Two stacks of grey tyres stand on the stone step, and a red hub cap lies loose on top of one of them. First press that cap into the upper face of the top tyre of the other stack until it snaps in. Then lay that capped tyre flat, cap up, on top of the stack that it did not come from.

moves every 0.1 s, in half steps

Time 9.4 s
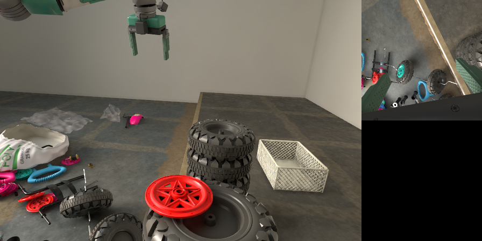C519 R476513455506594532592507463110e392475411

hold
R500504500
R500516500e500516500
R500530500e500532500
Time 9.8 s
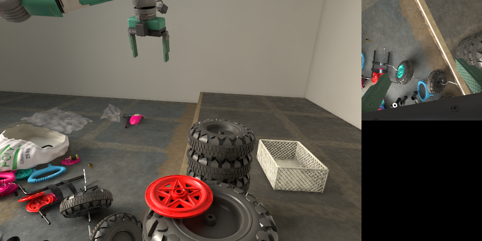C519 R476515455506594532592507463110e392476411

R500542500e500544500
R500552500e498546501
R500552500e498546501
R500550500e498544501
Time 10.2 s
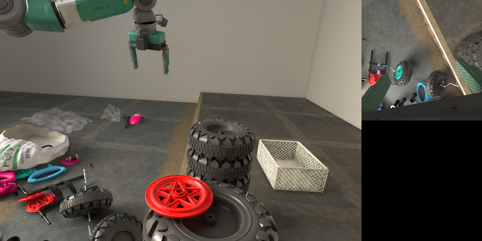C519 R476525455506594532592507462110e392485411

R500544500e500542500
R500542500e500542500
R500542500e500542500
R500542500e500542500
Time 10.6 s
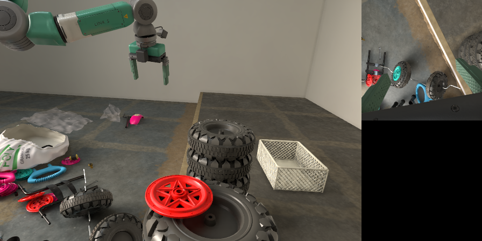C519 R476535455506594532592507463110e392494411

R500542500e500542500
R500540500e500542500
R500534500e502542499
R500520500e503534498
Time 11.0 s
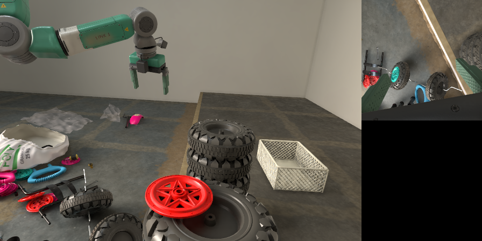C519 R476542455506594532592507463110e392503411

hold
hold
hold
hold
hold
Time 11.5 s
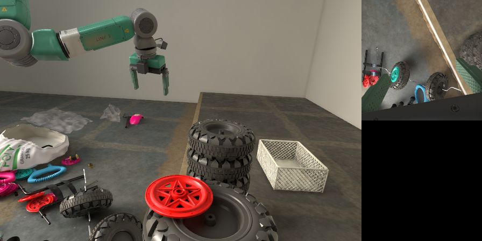C519 R476542455506594532592507463110e392505411

R507504478499500496500
R517506453501502490500
R526508423502502484500
R532510404501502480500e474488464
